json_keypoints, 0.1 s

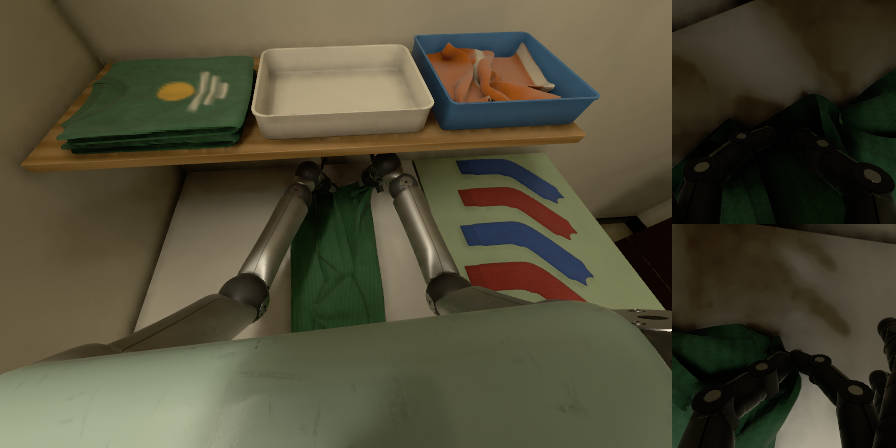R 683 -191 799, 50 1 -86, 15 -98 8, 0, tips 0 -3 143, 23 78 145, 0 10 148, -23 78 145. L 699 -26 771, 50 -19 -85, -47 -88 -7, 11, tips 0 15 145, 23 -102 129, 0 -14 147, -23 -102 130. Base. Head -6 59. Camera 122 -8 1458, 51 -6 -86, -11 -99 0
{"right": {"points": [622.0, -192.4, 902.6, 681.0, -181.6, 798.2, 684.0, -201.3, 799.9], "thumb": [0.0, -2.5, 143.3], "index": [23.0, 77.9, 145.4], "middle": [0.0, 9.9, 148.4], "ring": [-23.0, 77.7, 145.2]}, "left": {"points": [639.8, -3.1, 872.2, 692.1, -39.6, 769.3, 706.6, -12.0, 771.7], "thumb": [0.0, 15.3, 144.8], "index": [23.0, -102.4, 129.2], "middle": [0.0, -13.6, 146.6], "ring": [-23.0, -101.6, 130.2]}, "base": [0.0, 0.0, 0.000], "head": [-0.110, 1.026]}

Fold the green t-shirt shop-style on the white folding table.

{"right": {"points": [623.3, -199.0, 897.5, 682.3, -188.2, 793.1, 685.3, -207.9, 794.7], "thumb": [0.0, 26.7, 122.6], "index": [23.0, 77.8, 145.4], "middle": [0.0, -39.7, 108.1], "ring": [-23.0, 78.2, 144.9]}, "left": {"points": [640.1, -3.3, 871.3, 692.1, -40.0, 768.4, 706.9, -11.8, 770.8], "thumb": [0.0, 16.0, 145.2], "index": [23.0, -102.5, 129.4], "middle": [0.0, -13.7, 147.0], "ring": [-23.0, -102.9, 129.3]}}
